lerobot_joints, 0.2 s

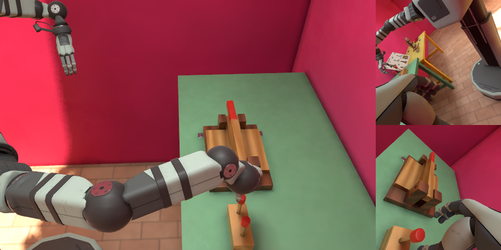R joints 132 65 42 57 55 -34 -106, 526 -546 180, 1 0 -100, 95 30 1, 52, tips 13 7 105, 20 71 105, 5 71 105, -8 34 56. L joints 140 26 -3 81 -49 -78 -80, 462 260 217, -6 3 -100, 37 93 0, 73, tips 12 4 105, 18 -82 106, 3 -82 106, -11 -83 102. Torso joints 731. Base. Camera 80 -795 892, 50 52 -70, 71 -70 -1
{"right_j1.pos": 132.4, "right_j2.pos": 65.3, "right_j3.pos": 42.5, "right_j4.pos": 56.8, "right_j5.pos": 54.8, "right_j6.pos": -34.3, "right_j7.pos": -106.3, "right_grip.pos": 64, "right_thumb_x.pos": 12.6, "right_thumb_y.pos": 7.1, "right_thumb_z.pos": 104.6, "right_index_x.pos": 20.0, "right_index_y.pos": 71.3, "right_index_z.pos": 105.5, "right_middle_x.pos": 5.2, "right_middle_y.pos": 71.4, "right_middle_z.pos": 105.2, "right_ring_x.pos": -8.4, "right_ring_y.pos": 33.9, "right_ring_z.pos": 56.0, "left_j1.pos": 140.4, "left_j2.pos": 26.1, "left_j3.pos": -3.5, "left_j4.pos": 80.5, "left_j5.pos": -48.7, "left_j6.pos": -78.2, "left_j7.pos": -80.2, "left_grip.pos": 91, "left_thumb_x.pos": 12.1, "left_thumb_y.pos": 3.7, "left_thumb_z.pos": 104.7, "left_index_x.pos": 17.8, "left_index_y.pos": -81.9, "left_index_z.pos": 105.5, "left_middle_x.pos": 3.4, "left_middle_y.pos": -82.0, "left_middle_z.pos": 105.6, "left_ring_x.pos": -10.7, "left_ring_y.pos": -82.7, "left_ring_z.pos": 102.3, "t1.pos": 730.9, "forward.pos": 0.0, "left.pos": 0.0, "turn_left.pos": 0.0}

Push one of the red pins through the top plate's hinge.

{"right_j1.pos": 131.9, "right_j2.pos": 65.5, "right_j3.pos": 42.6, "right_j4.pos": 57.0, "right_j5.pos": 54.2, "right_j6.pos": -34.1, "right_j7.pos": -106.2, "right_grip.pos": 63, "right_thumb_x.pos": 12.6, "right_thumb_y.pos": 8.4, "right_thumb_z.pos": 104.6, "right_index_x.pos": 20.0, "right_index_y.pos": 69.9, "right_index_z.pos": 105.5, "right_middle_x.pos": 5.2, "right_middle_y.pos": 70.0, "right_middle_z.pos": 105.3, "right_ring_x.pos": -8.3, "right_ring_y.pos": 33.9, "right_ring_z.pos": 56.1, "left_j1.pos": 140.4, "left_j2.pos": 26.1, "left_j3.pos": -3.5, "left_j4.pos": 80.5, "left_j5.pos": -48.7, "left_j6.pos": -78.2, "left_j7.pos": -80.2, "left_grip.pos": 91, "left_thumb_x.pos": 12.2, "left_thumb_y.pos": 3.6, "left_thumb_z.pos": 104.8, "left_index_x.pos": 17.9, "left_index_y.pos": -81.8, "left_index_z.pos": 105.8, "left_middle_x.pos": 3.4, "left_middle_y.pos": -81.8, "left_middle_z.pos": 105.6, "left_ring_x.pos": -10.8, "left_ring_y.pos": -82.5, "left_ring_z.pos": 102.4, "t1.pos": 730.8, "forward.pos": 0.1, "left.pos": 0.1, "turn_left.pos": 0.0}
